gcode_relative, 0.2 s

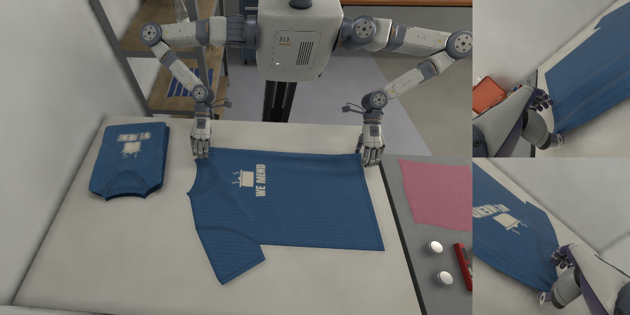R 406 -330 836, 26 0 -97, 97 0 26, 63, tips 15 8 124, 21 86 125, 4 85 125, -13 86 122, -27 88 110. L 408 295 836, 26 0 -97, -97 0 -26, 63, tips 15 -8 125, 21 -85 125, 4 -86 126, -13 -86 122, -28 -88 110. Base. Camera 950 -146 1641, -54 -6 -84, -8 100 -2

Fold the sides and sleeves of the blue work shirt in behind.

T1 G91 G1 X-4.9 Y-0.5 Z10.8 A0.2 B-0.4 C0.0 S63.6
T2 G91 G1 X-3.7 Y0.5 Z10.1 A0.0 B0.0 C0.0 S62.6
